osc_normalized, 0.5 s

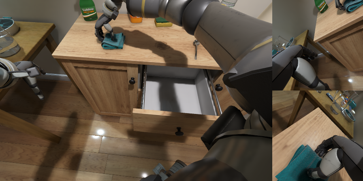R 810 -275 826, -10 -10 -99, 69 71 -14, 40, tips 13 13 105, 18 65 105, 3 65 105, -11 66 103, -23 67 91. L 678 40 870, 4 -1 -100, -95 30 -4, 81, tips 13 10 103, 18 -89 104, 3 -89 105, -11 -90 102, -24 -88 86. Camera 306 -45 1184, 43 -35 -83, -63 -77 0

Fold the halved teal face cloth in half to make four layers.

[-0.303, -0.109, 0.113, 0.080, -0.072, 0.026, 0.19, -0.003, 0.017, -0.003, 0.000, -0.012, 0.000, 0.000, -0.018, -0.003, 0.000, -0.010, 0.000, -0.001, -0.008, 0.000, 0.000, 0.003, 0.000, 0.000, 0.000, 0.000, -1.00, 0.000, 0.000, 0.000, 0.000, 0.000, 0.000, 0.000, 0.000, 0.000, 0.000, 0.000, 0.000, 0.000, 0.000, 0.000]
